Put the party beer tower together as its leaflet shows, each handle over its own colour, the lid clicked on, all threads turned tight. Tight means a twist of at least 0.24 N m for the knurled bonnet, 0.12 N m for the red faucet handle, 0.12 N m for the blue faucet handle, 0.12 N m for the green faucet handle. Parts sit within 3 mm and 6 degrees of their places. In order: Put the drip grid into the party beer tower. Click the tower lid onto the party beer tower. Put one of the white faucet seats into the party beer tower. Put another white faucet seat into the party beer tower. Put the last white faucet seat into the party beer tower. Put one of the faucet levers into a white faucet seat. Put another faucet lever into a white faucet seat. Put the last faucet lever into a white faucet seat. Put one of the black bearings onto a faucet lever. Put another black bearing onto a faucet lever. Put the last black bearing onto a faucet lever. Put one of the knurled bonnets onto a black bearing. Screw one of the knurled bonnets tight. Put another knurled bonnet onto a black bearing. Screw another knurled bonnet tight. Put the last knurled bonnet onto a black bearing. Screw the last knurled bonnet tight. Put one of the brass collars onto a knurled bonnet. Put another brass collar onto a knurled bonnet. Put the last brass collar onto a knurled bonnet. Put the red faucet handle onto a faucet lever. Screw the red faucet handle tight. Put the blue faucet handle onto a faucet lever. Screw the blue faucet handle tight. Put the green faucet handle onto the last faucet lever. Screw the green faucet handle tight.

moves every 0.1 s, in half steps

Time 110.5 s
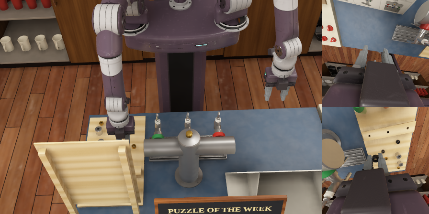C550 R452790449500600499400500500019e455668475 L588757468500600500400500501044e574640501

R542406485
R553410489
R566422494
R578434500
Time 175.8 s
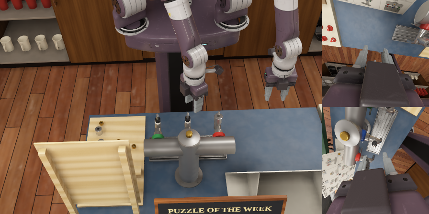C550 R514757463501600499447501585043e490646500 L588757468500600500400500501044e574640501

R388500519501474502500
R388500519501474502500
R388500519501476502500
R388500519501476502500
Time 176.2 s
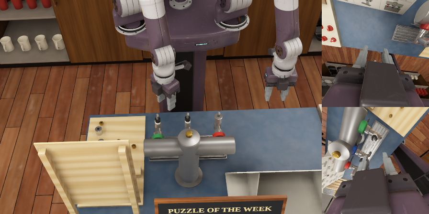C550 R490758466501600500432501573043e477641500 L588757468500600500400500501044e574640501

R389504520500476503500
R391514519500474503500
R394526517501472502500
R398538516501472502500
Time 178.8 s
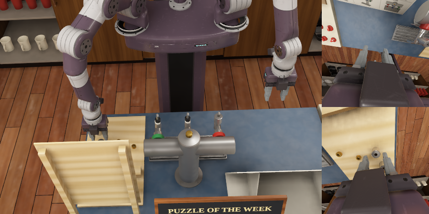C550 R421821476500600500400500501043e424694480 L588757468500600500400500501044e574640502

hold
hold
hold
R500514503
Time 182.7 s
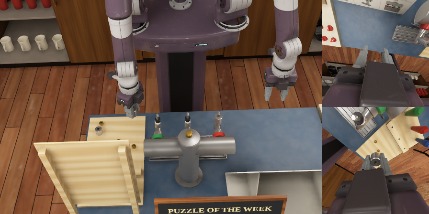C550 R463770468499600499453499412028e464647493 L588757468500600500400500501044e574640501

R581430487502446499500
R590438486500442497500
R596450483500436497500
R601470483502436499500
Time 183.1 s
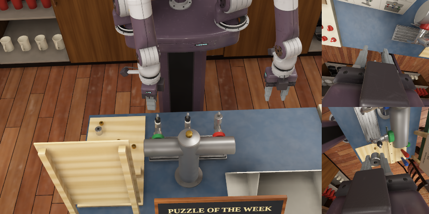C550 R483756465499600499495499400028e474640500 L588757468500600500400500501044e574640501

R603488483502438499500
R603500483500442497500
R597510485500448497500
R573514489500460497500
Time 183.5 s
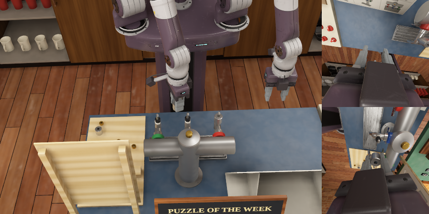C550 R505756461499600500538500407028e486643498 L588757468500600500400500501044e574640501

R546514494500472497500
R524508499500486497500
hold
hold
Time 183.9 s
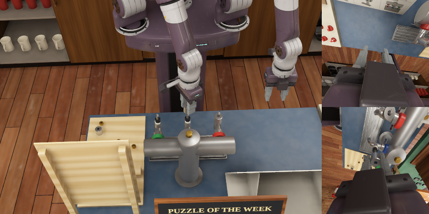C550 R512758460500600500549500413028e490646497 L588757468500600500400500501044e574640501

R498498501
hold
hold
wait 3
R495498504
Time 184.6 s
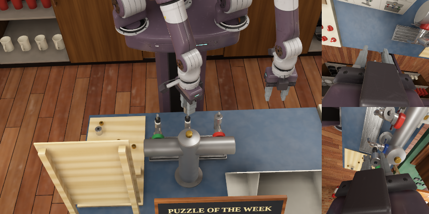C550 R512758460500600500549500413028e490646497 L588757468500600500400500501044e574640501

hold
hold
hold
R497502502
R497506502
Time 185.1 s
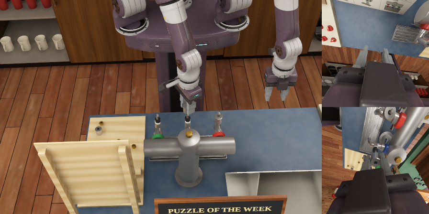C550 R512759460500600500549500413028e490646497 L588757468500600500400500501044e574640501

R497508502
R497508502
R498508504
R500508503
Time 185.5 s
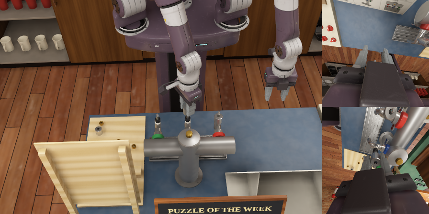C550 R512761460500600500549500413028e490648496 L588757468500600500400500501044e574640501

R498510501
R498510501
R498508501
R497508502
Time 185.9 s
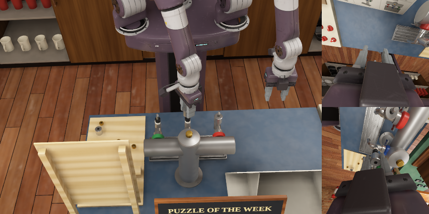C550 R512763460500600500549500413028e491649495 L588757468500600500400500501044e574640501

R497508502
R500508503
R500508503
R497508502
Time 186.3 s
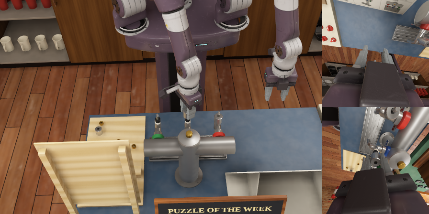C550 R512766460500600500549500413028e492651494 L588757468500600500400500501044e574640501

R497508502
R498510501
R498510501
R497508502
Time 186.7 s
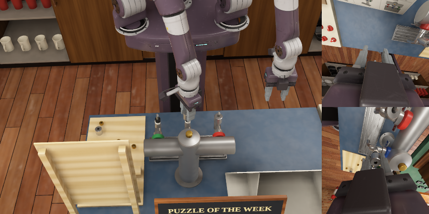C550 R512768460500600500549500413028e492652493 L588757468500600500400500501044e574640501

R498508504
R498508504
R498508501
R498508501
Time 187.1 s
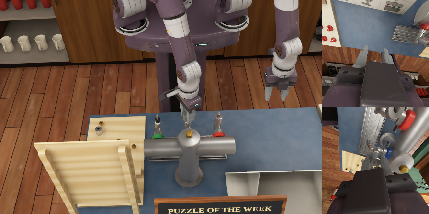C550 R512770460500600500549500413028e493654492 L588757468500600500400500501044e574640501

R498510501
R498510501
R497508502
R497508502
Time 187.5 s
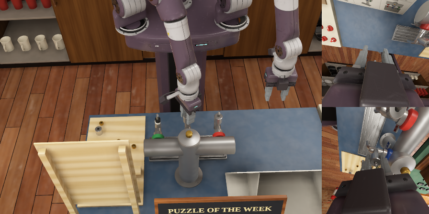C550 R512773460500600500549500413028e493656491 L588757468500600500400500501044e574640501

R498508501
R498508501
R498498501
R497498502
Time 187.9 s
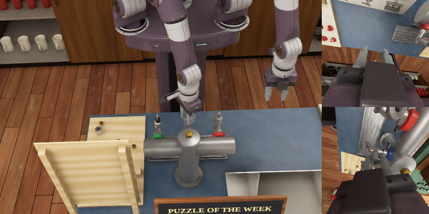C550 R512773460500600500549500413028e494656490 L588757468500600500400500501044e574640501

hold
hold
hold
hold
R497498502500506500500
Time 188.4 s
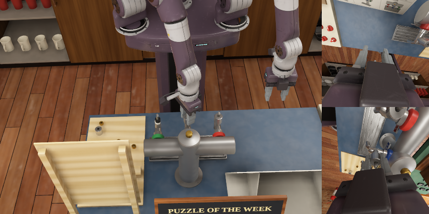C550 R512773460500600500548500413028e494656491 L588757468500600500400500501044e574640501

R497498502498544501500
R497498502498586501500
R497498502500604500500
R497498502500606500500
